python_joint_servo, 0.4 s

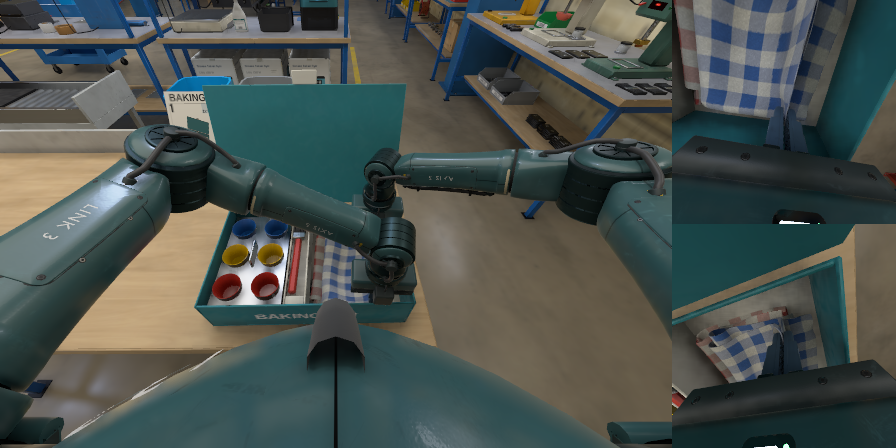R joints 82 22 -105 80 -94 71 -116, 502 -90 56, 0 1 -100, -8 -100 -1, 3. L joints 85 -3 -111 95 -101 70 -81, 340 -83 53, 6 0 -100, -5 -100 -1, 4. Torso joints 428. Base. Head 0 49. Camera 107 0 553, 66 0 -75, 0 -100 0
right.servo_j([1.439, 0.385, -1.825, 1.403, -1.643, 1.242, -2.020])
right.gripper.move(0.003)
left.servo_j([1.483, -0.048, -1.946, 1.662, -1.767, 1.226, -1.419])
left.gripper.move(0.004)
torso.move(0.428)
base.move(0.000, 0.000, 0.000)
head.move(0.000, 0.851)

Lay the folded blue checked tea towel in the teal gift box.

right.servo_j([1.433, 0.391, -1.829, 1.402, -1.650, 1.234, -2.022])
right.gripper.move(0.000)
left.servo_j([1.476, -0.056, -1.949, 1.653, -1.771, 1.222, -1.418])
left.gripper.move(0.007)
head.move(0.003, 0.851)
